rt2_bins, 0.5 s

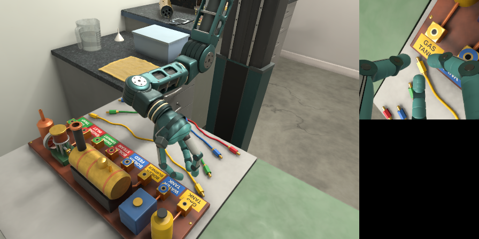R 483 217 108, 0 54 -84, 12 -83 -54, 28, tips 0 -22 153, 19 11 153, -19 11 153. Base. Camera 806 468 581, -59 -53 -61, -69 72 5

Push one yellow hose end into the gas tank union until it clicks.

0 97 131 91 155 138 68 207 128 128 128 128 128 128 128 128 128 128 128 128
